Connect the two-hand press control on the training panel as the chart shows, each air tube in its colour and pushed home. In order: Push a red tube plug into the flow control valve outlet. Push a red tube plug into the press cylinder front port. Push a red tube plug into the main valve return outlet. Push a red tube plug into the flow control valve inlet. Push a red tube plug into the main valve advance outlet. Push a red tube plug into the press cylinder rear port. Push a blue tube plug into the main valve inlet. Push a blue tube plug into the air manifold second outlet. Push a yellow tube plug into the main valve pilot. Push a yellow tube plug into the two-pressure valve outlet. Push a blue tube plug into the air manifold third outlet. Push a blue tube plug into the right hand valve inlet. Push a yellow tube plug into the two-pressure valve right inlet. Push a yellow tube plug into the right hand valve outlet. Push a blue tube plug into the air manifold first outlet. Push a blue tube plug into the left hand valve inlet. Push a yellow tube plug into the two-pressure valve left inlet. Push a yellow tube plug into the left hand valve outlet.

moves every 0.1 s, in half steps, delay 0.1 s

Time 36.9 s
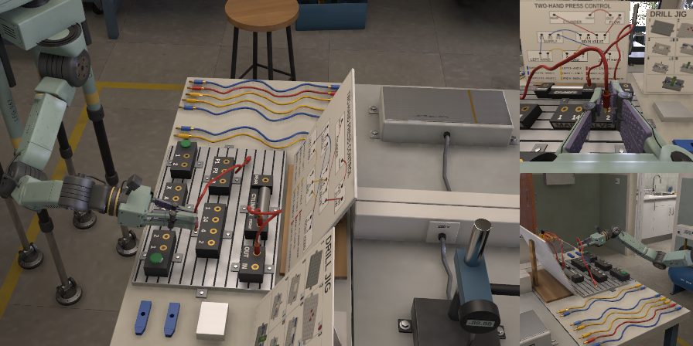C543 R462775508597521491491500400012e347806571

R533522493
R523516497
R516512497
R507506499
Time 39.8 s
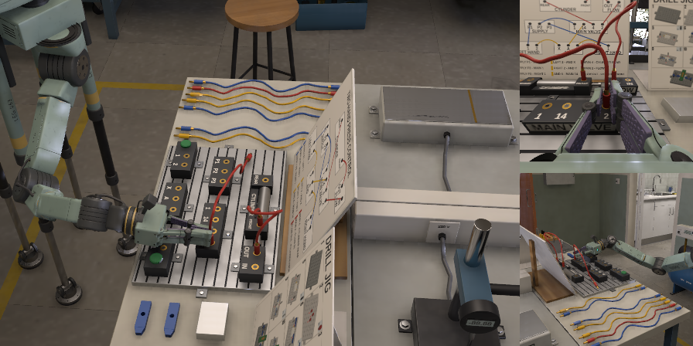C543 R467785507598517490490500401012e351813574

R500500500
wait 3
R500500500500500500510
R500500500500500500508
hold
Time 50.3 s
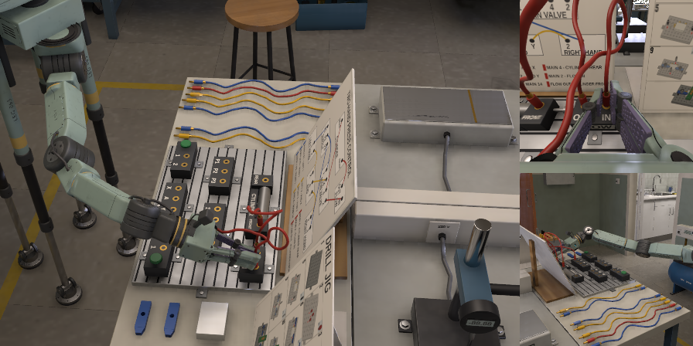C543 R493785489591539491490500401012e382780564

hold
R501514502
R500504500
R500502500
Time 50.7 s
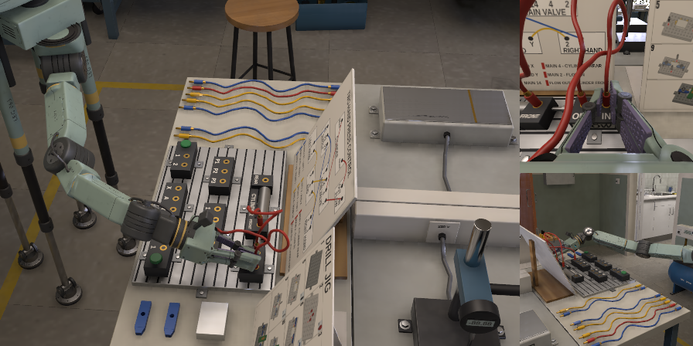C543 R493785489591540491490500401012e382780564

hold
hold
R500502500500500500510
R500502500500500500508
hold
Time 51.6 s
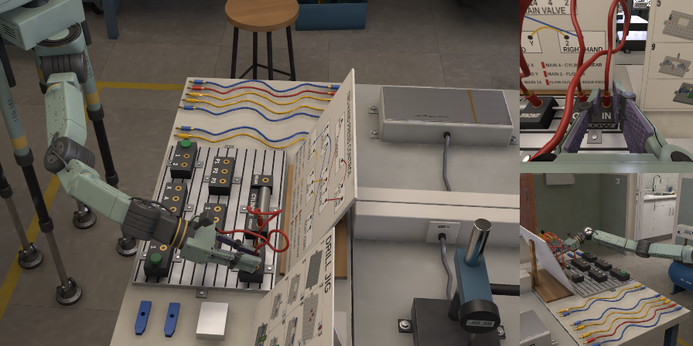C543 R492785489591541491490500400020e381780563

R453468505
R429458511501500502500
R411452521501498504500
R400456535500498510500
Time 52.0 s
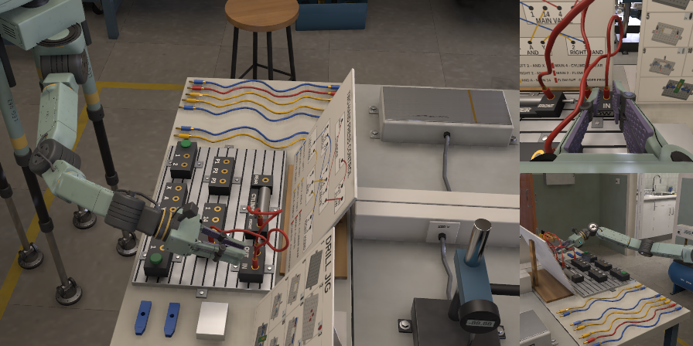C543 R480778491591541491489501401020e366780562

R395466555500498518500e402496503
R401480575502498527500
R415492592505498535500
R438500605505498537500
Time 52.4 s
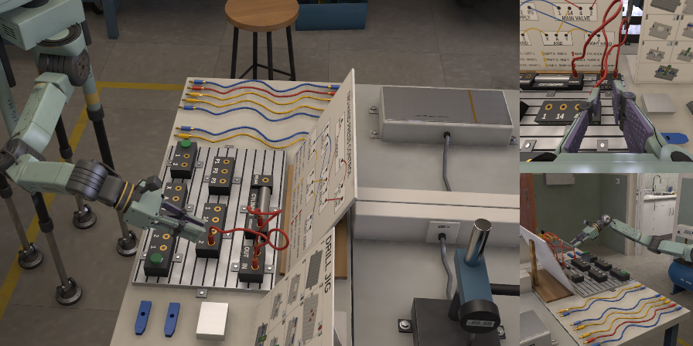C543 R458771504583555491489499401020e345778563

R461504617504500540500
R480502627504500540500
R494504632504498540500
R499504632504500540500
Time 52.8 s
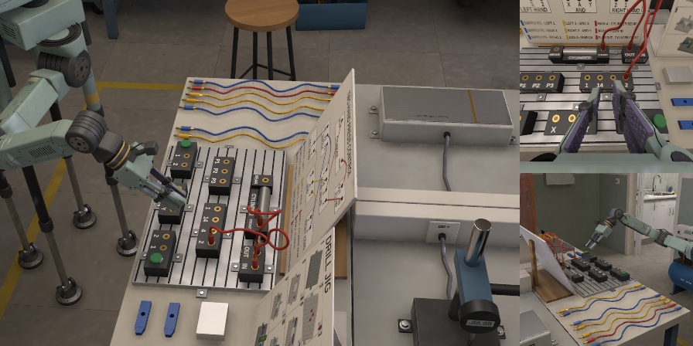C543 R451772529565576491489498401020e337766565

R501504631506500539500
R501502631505500537500
R501502631505500537500
R502502632506500539500
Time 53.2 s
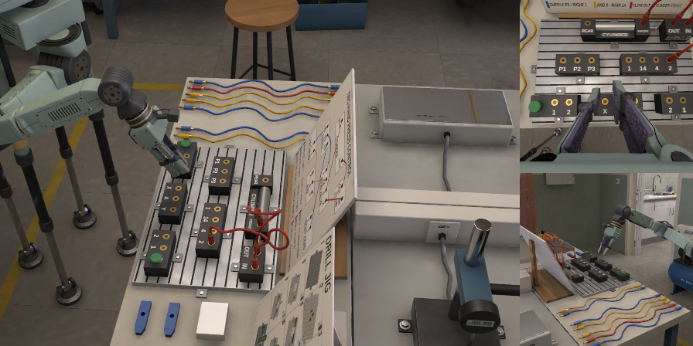C543 R451773557541591493488497401020e343750565

R502502635506500539500
R502502635504502540500
R501502634506502539500
R502500635505500537500
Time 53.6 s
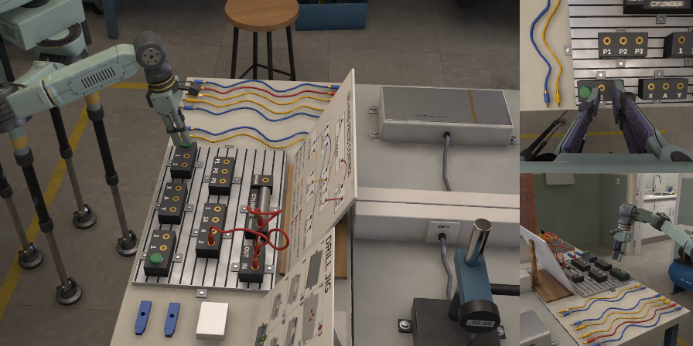C543 R450773586514599495487497401020e360736567

R501500634505500537500
R501500634505502535500
R502500632504502527500e601470531
R502500632502502519500e603500525
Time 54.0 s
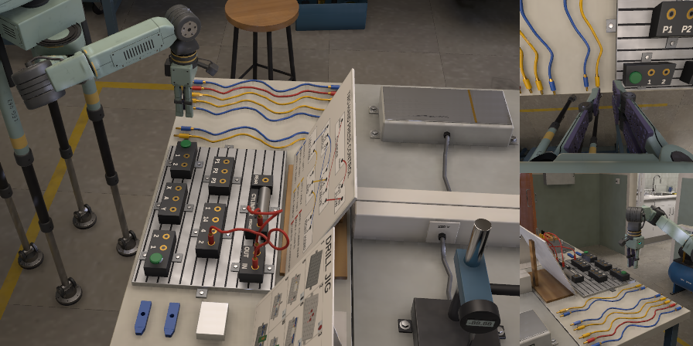C543 R450774614488599498487496401020e382726574

R504500631e594502529
R505504630503500503500e591508532
R503504630501502502500e591508539
R503512630e599520543
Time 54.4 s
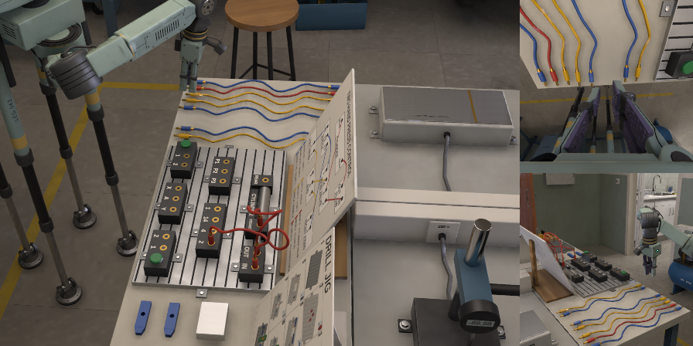C543 R451774643482598498486495401020e402727581

R504520618e592522546
R503524598
R503522570
R500514538
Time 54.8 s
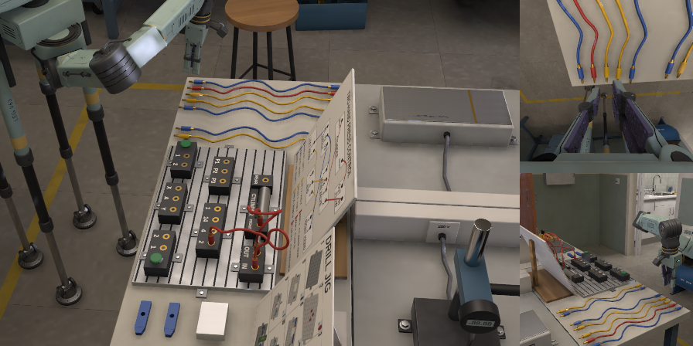C543 R451779666482598497486495401020e418729591

hold
R501500502
R502500499500500500500
hold
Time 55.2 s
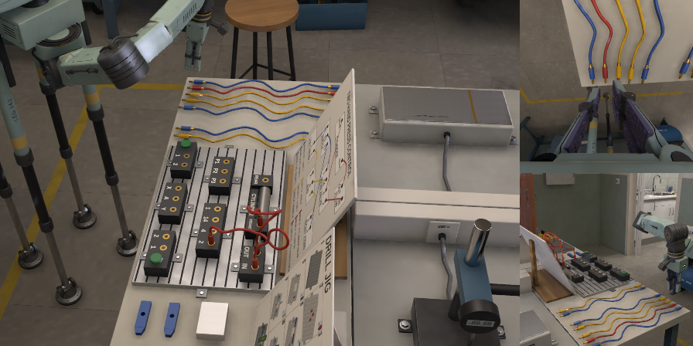C543 R451780669482598498485495401020e419729592

R500500500
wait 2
R507510499500498500504
R513524500
R517542499501496502500
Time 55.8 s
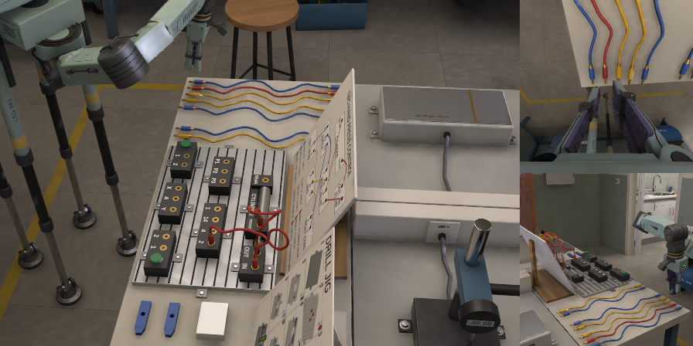C543 R452781669482598497486495401022e420730592

R519554498500494500500
R516558497500494500500
R512556498
R506546498
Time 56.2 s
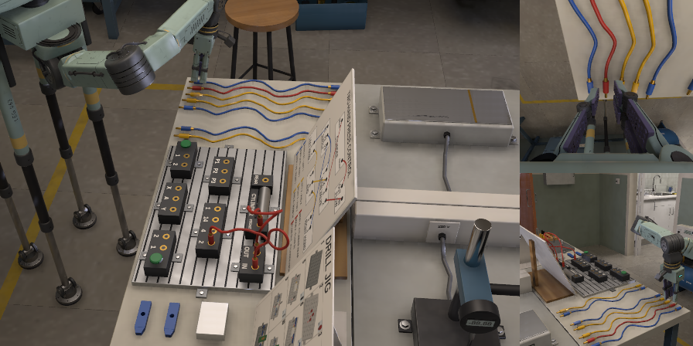C543 R456793669481598497490495401024e423736592

R502532499
R499520498
R500510500
R500504500
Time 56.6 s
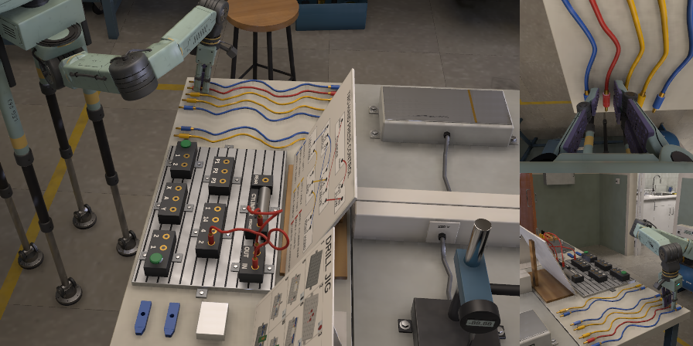C543 R456799668481598497490495401024e424738591

hold
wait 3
R500502500500500500476
hold
hold
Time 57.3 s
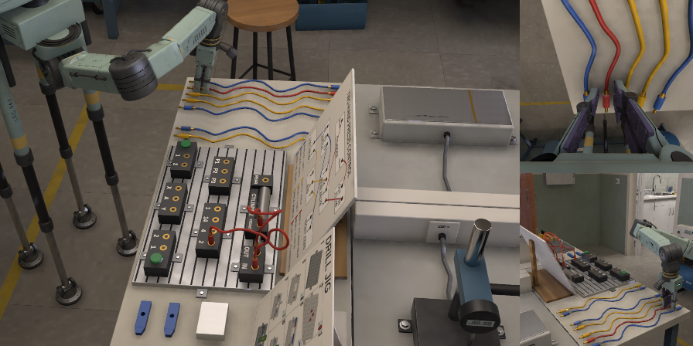C543 R456799668482598497490495401022e424738591

hold
hold
hold
hold
